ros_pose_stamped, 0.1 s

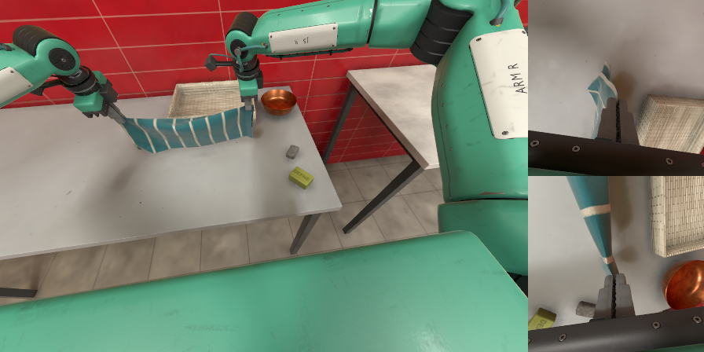R 668 -38 191, 25 0 -97, 97 1 25, 2. L 660 361 190, 26 1 -97, 97 2 26, 2. Base. Head -9 54. Camera 128 -9 549, 57 -9 -82, -15 -99 0
right_pose: {position: {x: 0.6682, y: -0.0379, z: 0.1914}, orientation: {x: 0.697, y: 0.707, z: 0.088, w: 0.086}}
right_gripper: {position: 0.0024}
left_pose: {position: {x: 0.6604, y: 0.3606, z: 0.1901}, orientation: {x: 0.695, y: 0.707, z: 0.093, w: 0.090}}
left_gripper: {position: 0.0025}
base: {forward: 0.0000, left: 0.0000, turn_left: 0.000}
head: {pan: -0.149, tilt: 0.951}

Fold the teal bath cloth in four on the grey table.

right_pose: {position: {x: 0.6683, y: -0.0380, z: 0.1914}, orientation: {x: 0.697, y: 0.707, z: 0.089, w: 0.087}}
right_gripper: {position: 0.0000}
left_pose: {position: {x: 0.6606, y: 0.3611, z: 0.1902}, orientation: {x: 0.695, y: 0.707, z: 0.093, w: 0.090}}
base: {forward: 0.0001, left: -0.0001, turn_left: 0.000}
head: {pan: -0.147, tilt: 0.950}
